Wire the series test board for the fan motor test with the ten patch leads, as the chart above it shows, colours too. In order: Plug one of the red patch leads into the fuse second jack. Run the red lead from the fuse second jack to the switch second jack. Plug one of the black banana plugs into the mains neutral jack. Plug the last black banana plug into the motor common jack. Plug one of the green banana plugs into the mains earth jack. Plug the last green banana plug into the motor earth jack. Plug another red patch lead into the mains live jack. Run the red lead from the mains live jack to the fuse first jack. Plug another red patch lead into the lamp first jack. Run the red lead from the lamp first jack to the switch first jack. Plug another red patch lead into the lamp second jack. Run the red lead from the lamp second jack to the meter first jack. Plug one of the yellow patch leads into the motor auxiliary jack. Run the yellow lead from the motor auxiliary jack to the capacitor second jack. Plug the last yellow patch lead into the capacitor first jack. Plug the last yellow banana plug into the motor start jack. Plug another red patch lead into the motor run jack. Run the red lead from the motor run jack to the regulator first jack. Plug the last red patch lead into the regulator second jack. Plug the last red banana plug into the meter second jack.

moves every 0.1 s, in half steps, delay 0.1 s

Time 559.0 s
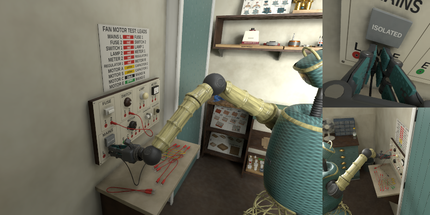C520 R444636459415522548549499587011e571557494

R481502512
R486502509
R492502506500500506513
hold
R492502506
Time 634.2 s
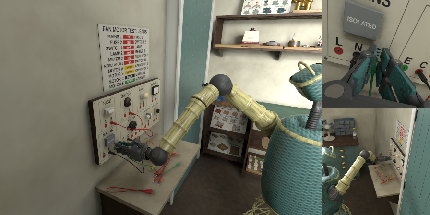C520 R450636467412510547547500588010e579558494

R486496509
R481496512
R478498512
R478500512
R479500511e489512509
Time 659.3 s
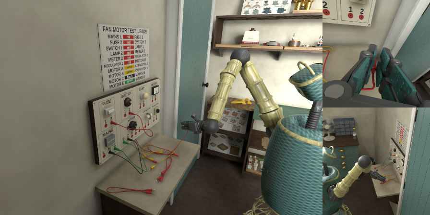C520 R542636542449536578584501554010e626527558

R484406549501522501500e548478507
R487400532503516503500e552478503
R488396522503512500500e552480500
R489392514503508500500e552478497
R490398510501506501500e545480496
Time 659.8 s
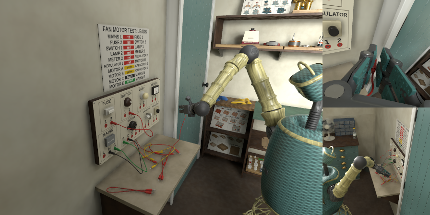C520 R539611554465535587593500537010e640522561

R492418506501504501500e535486495
R494440503e524490495
R497468503e511494497
Re503498497
hold
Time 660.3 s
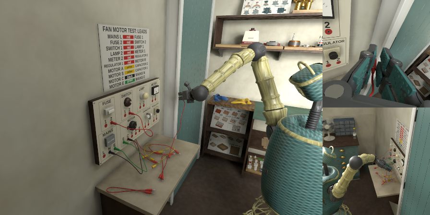C520 R537592556467535588594500535010e649519560

R501500499500502500500
R501500499
hold
hold
hold
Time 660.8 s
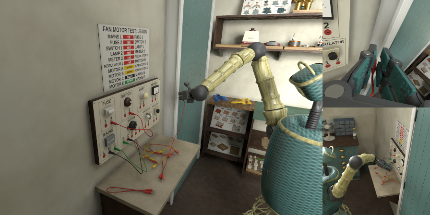C520 R537592556468534588594500534010e648518560

R501478501
R500458506e523496505
R503440508e530496509
R502430510e533494506
R499422507e534492502
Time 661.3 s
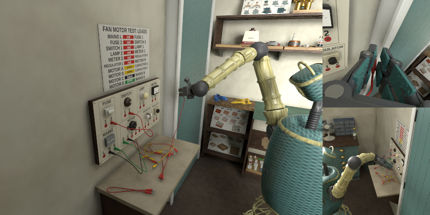C520 R537584557468535588594500534010e652518560

R497420503503498500500e528492499
R491422497503496500500e525492496
R490426493500496500500e510502512
R490442490500496500500e497514530
R491460495e496512521
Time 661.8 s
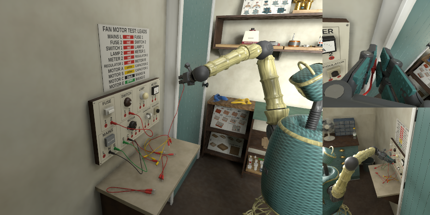C520 R536565558466534588593500536010e659517562

R496480499501498501500e499504507
R500490497
hold
hold
hold
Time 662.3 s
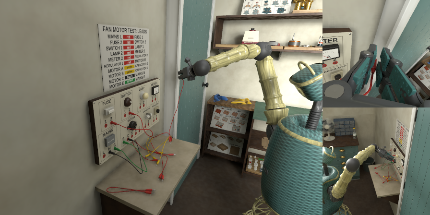C520 R535557557465534587593500538010e659518565

hold
hold
hold
hold
hold
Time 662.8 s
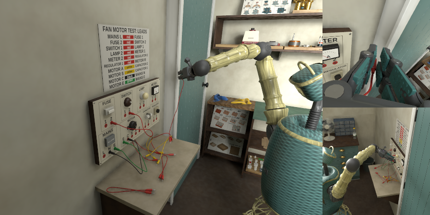C520 R534558557465534587593500538010e659518565

hold
hold
hold
hold
hold
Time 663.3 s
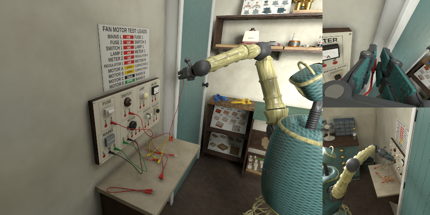C520 R534558557465534587593500538010e659518565

hold
hold
hold
hold
hold
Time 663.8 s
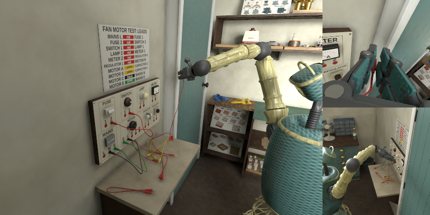C520 R534558557465534587593500538010e659518565

hold
hold
hold
hold
hold
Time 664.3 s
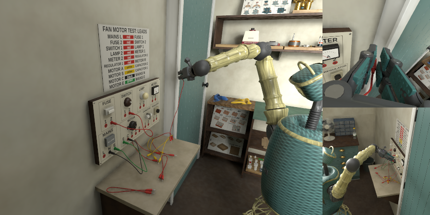C520 R534558557465534587593500538010e659518565

hold
hold
hold
hold
hold
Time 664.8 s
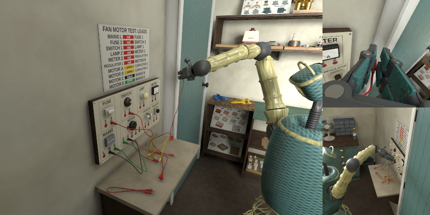C520 R534558557465534587593500538010e659518565

hold
hold
hold
hold
hold
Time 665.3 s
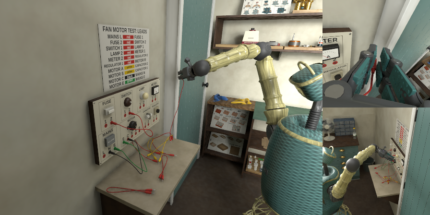C520 R534558557465534587593500538010e659518565

hold
hold
hold
hold
hold
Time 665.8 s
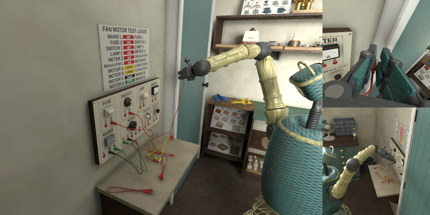C520 R534558557465534587593500538010e659518565

hold
hold
hold
hold
hold
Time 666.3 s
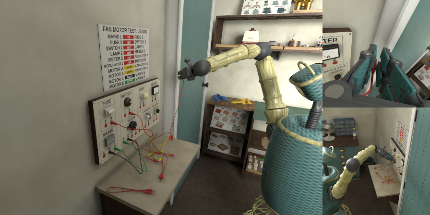C520 R534558557465534587593500538010e659518565

R499496499
R489484503500496500500
R479468511500492500500
R471454516500488500500e498514526
R462444520500486500500e484528549
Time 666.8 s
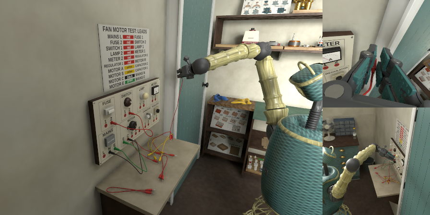C520 R532554558462534586592500540010e659518565

R458440521500484500500e479534554
R461442521501486501500e476536552
R471450516503488503500e483526536
R478466512501490501500e493512516
R489480503e499504504
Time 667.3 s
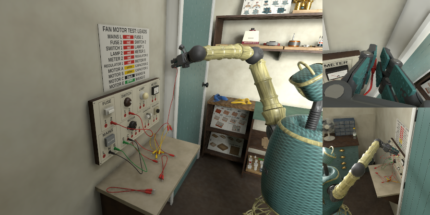C520 R522540564452535581586500551010e654526577

hold
hold
hold
R500500500
hold
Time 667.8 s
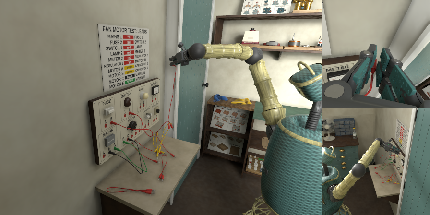C520 R521537565450534580585501553010e654526577

hold
R494500480
R488500461
R481502441e472486465
R480502434e466488460
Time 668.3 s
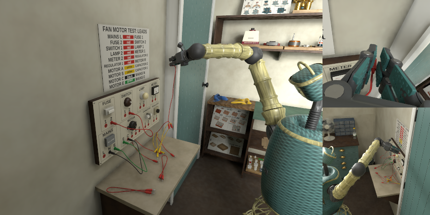C520 R519537561450534580585501553010e652525574

R477504434e463486454
R475502433e465488453
R472504430e463490452
R472506430e462492450
R473508433e462494450
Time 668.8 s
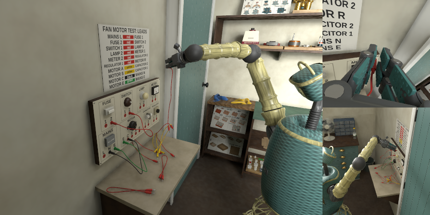C520 R513538543450534580585500553010e642522562

R471508434e462496450
R470508436e462498450
R468508434e462500450
R470508433e460502449
R470508436e463502449
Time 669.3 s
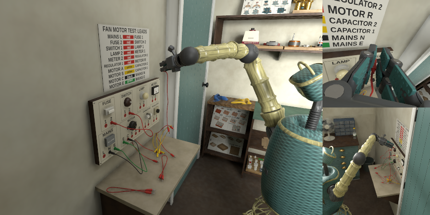C520 R504541525450534580585500553010e631521548

R476508450e470502458
R483504465e479502472
R492502482
R498500493
hold
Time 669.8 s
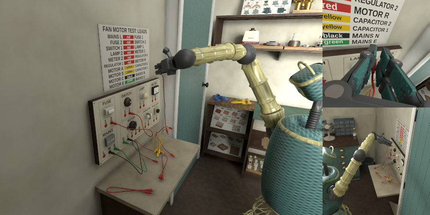C520 R499542513450534580585500553010e624521538

hold
hold
hold
hold
hold
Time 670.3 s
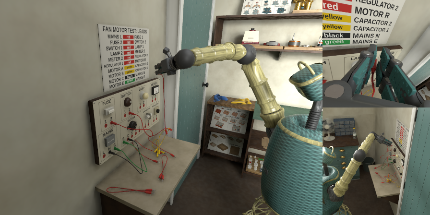C520 R499542513450534580585500553010e624521538

hold
hold
hold
hold
hold
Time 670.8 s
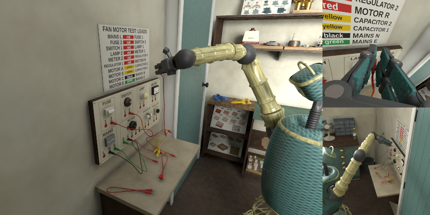C520 R499542513450534580585500553010e624521538

hold
hold
hold
hold
hold
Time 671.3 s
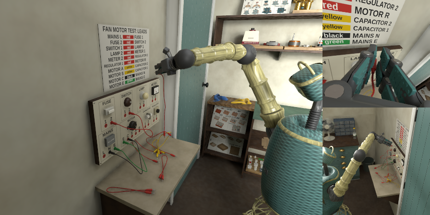C520 R499542513450534580585500553010e624521538

hold
hold
hold
hold
hold
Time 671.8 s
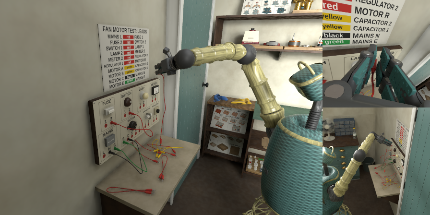C520 R499542513450534580585500553010e624521538

hold
hold
hold
hold
hold
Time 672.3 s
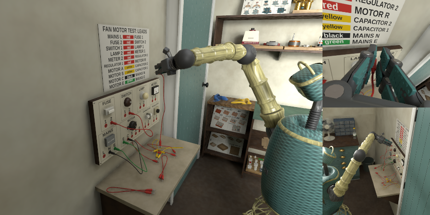C520 R499542513450534580585500553010e624521538

hold
hold
hold
hold
hold
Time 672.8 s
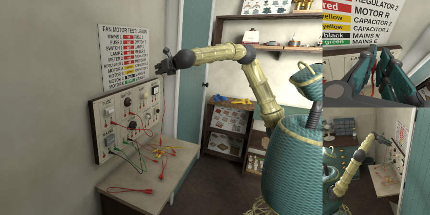C520 R499542513450534580585500553010e624521538

hold
hold
hold
hold
hold
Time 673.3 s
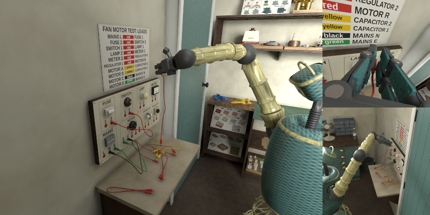C520 R499542513450534580585500553010e624521538

hold
hold
hold
hold
hold
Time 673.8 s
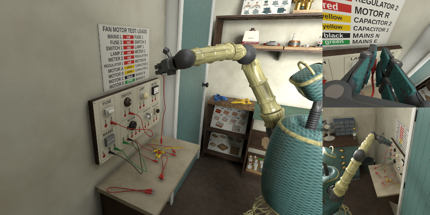C520 R499542513450534580585500553010e624521538

hold
hold
hold
hold
hold
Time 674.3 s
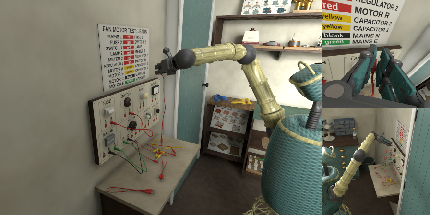C520 R499542513450534580585500553010e624521538

hold
hold
hold
hold
hold
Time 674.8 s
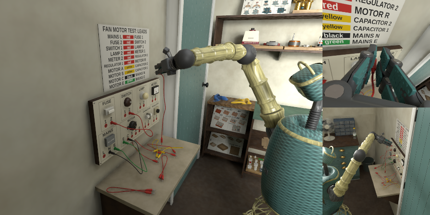C520 R499542513450534580585500553010e624521538

hold
hold
hold
hold
hold
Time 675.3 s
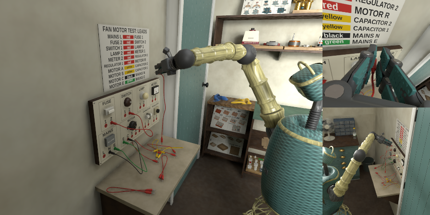C520 R499542513450534580585500553010e624521538

hold
hold
hold
hold
hold
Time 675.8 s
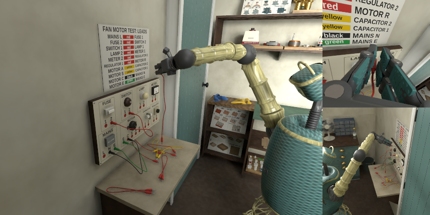C520 R499542513450534580585500553010e624521538

hold
R501500499
R508506491500502500500
R518512481500506500500
R529520472500510500500
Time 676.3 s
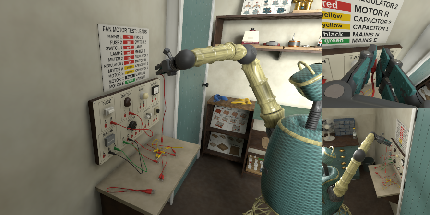C520 R499543512451534580585501552010e624521538

R539526465500516500500e496496469
R543532461500520500500e492498462
R545540458500522500500
R548542455501524499500e506486429
R550540456500524497500e523478406
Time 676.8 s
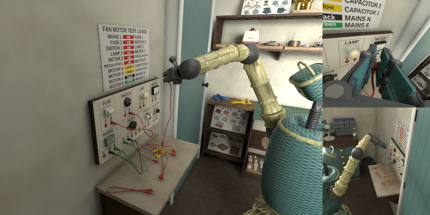C520 R511552502464534587593501538010e624520529

R547534456499522499500e527480407
R543530461499518501500
R533524471499514501500
R522514480499510499500e509496464
R512504487e510496471
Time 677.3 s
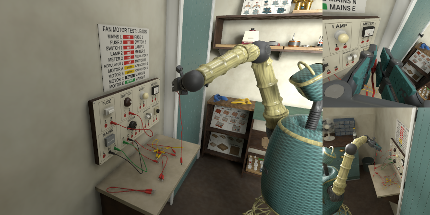C520 R522560492479534592598501522010e628516510

hold
hold
hold
R500500500
hold
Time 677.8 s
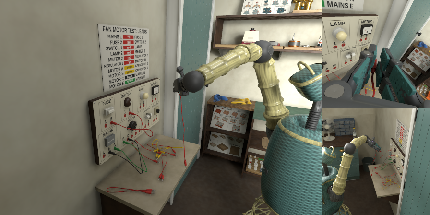C520 R523560491481534592598500521010e630516506

hold
hold
hold
hold
hold
